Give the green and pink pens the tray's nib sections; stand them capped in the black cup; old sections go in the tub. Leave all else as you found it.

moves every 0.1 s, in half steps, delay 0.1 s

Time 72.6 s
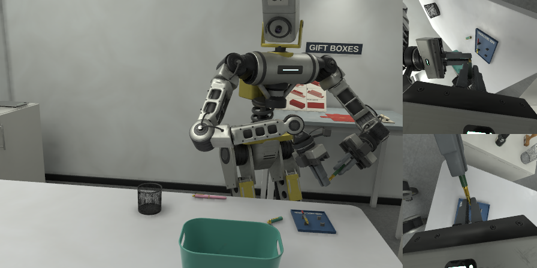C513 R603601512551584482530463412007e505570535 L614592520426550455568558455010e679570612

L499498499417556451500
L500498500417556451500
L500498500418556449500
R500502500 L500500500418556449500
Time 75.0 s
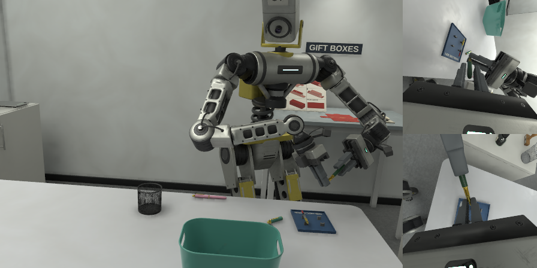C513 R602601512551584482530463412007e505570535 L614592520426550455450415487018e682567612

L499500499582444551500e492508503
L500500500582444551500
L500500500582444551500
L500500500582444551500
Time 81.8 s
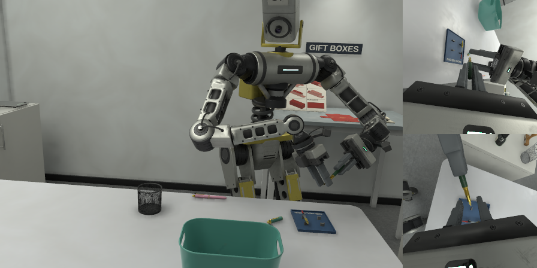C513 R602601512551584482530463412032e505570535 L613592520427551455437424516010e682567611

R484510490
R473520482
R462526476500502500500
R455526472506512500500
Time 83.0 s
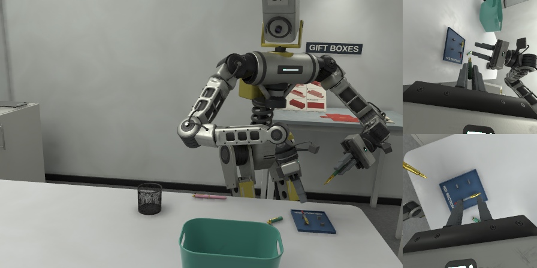C513 R580609499537591480464493407032e495569541 L613592520426550455440421511010e682567611

R462506490527562501500
R462504493527562501500
R465504496528560500500e507514513
R467506499528560500500
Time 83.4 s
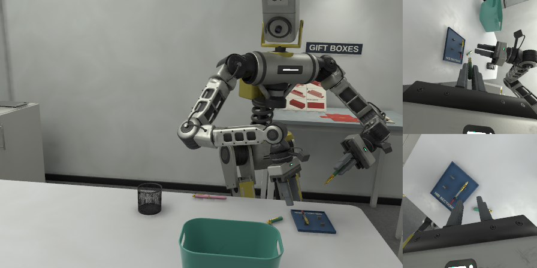C513 R573610497529594483430508429032e495570542 L614592520426550455439421511010e682567611

R470506501527560501500
R472504503527560501500
R473504504527560501500
R477504506527560501500
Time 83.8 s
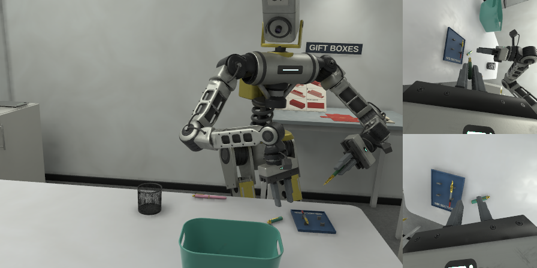C513 R565611497522597493405520475032e498573545 L614592520426550455439421511010e682567611

R482504507528560500500
R483504506528562500500
R486504506527562501500e504502501
R489504506527560501500e503500500
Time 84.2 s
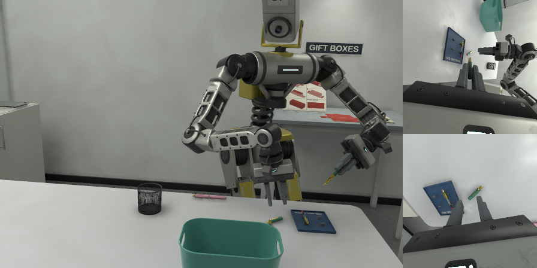C513 R562612498521598502404521517032e500575546 L614592520426550455439421511010e682567611

R490502504527560501500e500498497
R496502504528560500500e499498496
R499502501527560501500
R500506500524554501500e497496497 L500498500
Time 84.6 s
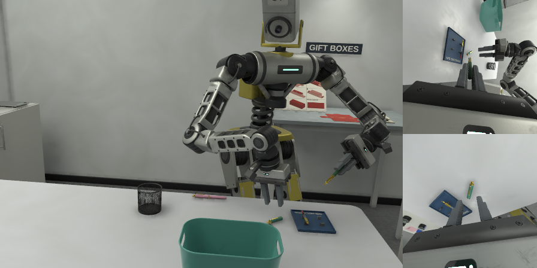C513 R560613499525596513425510566032e500575546 L613592520426550455439421511010e682567611

R501510501520546500500
R500512500514530500500
R503514500506514500500
R503512500
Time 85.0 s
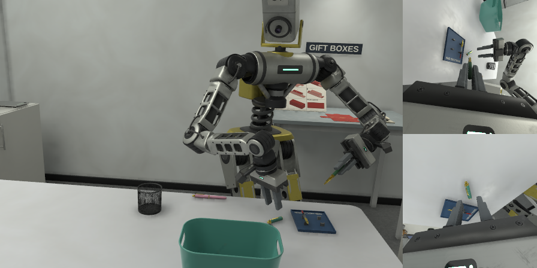C513 R560615499529594518447500585032e500575546 L613592520426550455439421511010e682567611

R501508501500500500500
hold
hold
hold
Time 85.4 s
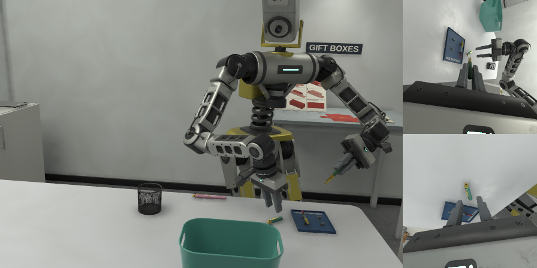C513 R560616499529594518448500585032e501576546 L614592520426550455439421511010e682567611

R501510501
R504522501
R506534503
R507538501
R504532501500502500500
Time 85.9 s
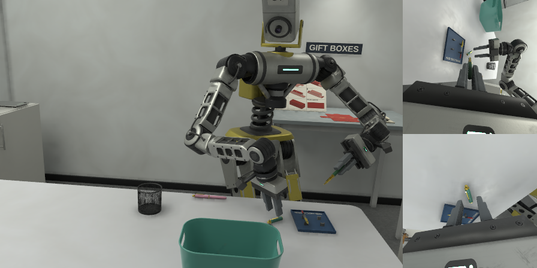C513 R561620500529594518448500585032e501576547 L614592520426550455439421511010e682567611

R503522500
R503516500
R501510501
hold
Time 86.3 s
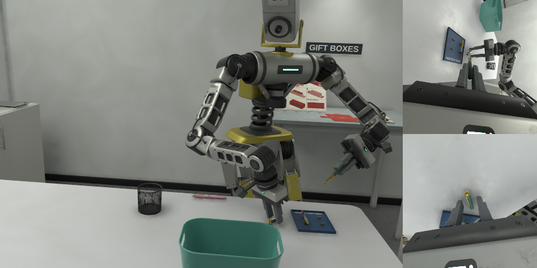C513 R562626500529594518448500586032e502578548 L614592520426550455439421511010e682567611

R500502500
hold
hold
R500498500500500500468
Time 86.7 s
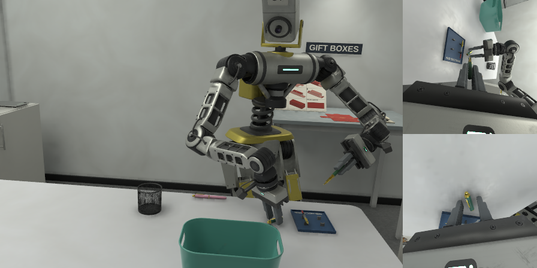C513 R562627500529594518448500586032e502578548 L614592520426550455439421511010e682567611

hold
hold
hold
hold
